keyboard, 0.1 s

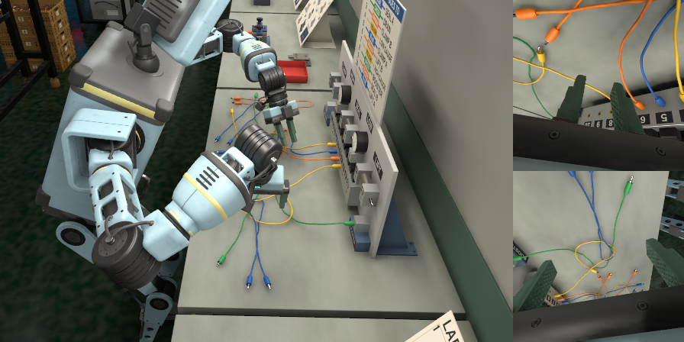R 14 673 771, 0 94 34, -100 0 1, 110. L 126 807 1234, 30 86 -41, 80 1 60, 31. Base. Camera 912, 1 60 80, 100 -2 0

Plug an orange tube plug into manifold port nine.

L> a13 f6 s11 e8
